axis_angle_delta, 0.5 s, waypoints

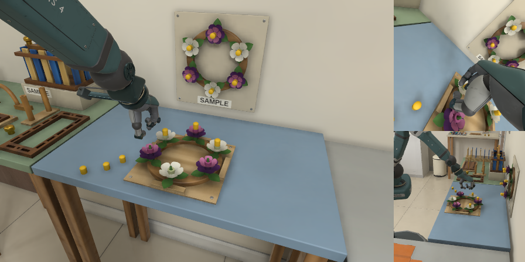R 543 -176 63, 0 0 -100, 93 -37 0, 8, tips 17 30 107, 18 64 108, 7 44 74. Base. Camera -1 -280 407, 85 -4 -52, -4 -100 2

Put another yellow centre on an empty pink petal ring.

position: -3.4 6.0 -3.7; rotation: 0.04 -0.01 1.00 5.0; gripper: 0.9; thumb: 0.0 0.0 -0.1; index: 0.0 0.0 0.0; middle: 0.0 0.0 0.0
base: 0.0 0.0 0.0
